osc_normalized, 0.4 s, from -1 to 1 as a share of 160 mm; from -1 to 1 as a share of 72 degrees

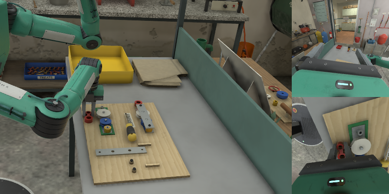R 484 118 864, 0 0 -100, 96 30 0, 24. L 522 144 1378, 68 -73 -7, -73 -65 -22, 110. Camera 788 -1147 1665, -5 88 -48, 99 12 11

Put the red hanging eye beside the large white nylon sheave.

[-0.001, 0.001, 0.050, -0.002, -0.002, -0.024, 1.00, 0.000, 0.000, 0.000, 0.000, 0.000, 0.000, -1.00]
